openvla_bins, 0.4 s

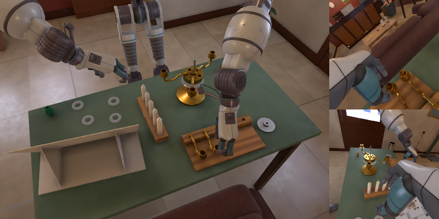R -209 -134 969, 7 33 94, 98 14 -13, 64, tips 22 16 153, 33 100 155, 9 100 154. L 212 128 940, -1 60 80, -10 -79 60, 45, tips 21 -26 153, 34 -90 154, 9 -91 154. Base. Camera 941, 0 -62 -79

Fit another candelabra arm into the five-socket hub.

128 128 128 128 128 128 136 128 128 128 128 128 128 128 128 128 127 144 149 128 129 129 95 128 128 128 128 128 128 128 128 128 128 128 128
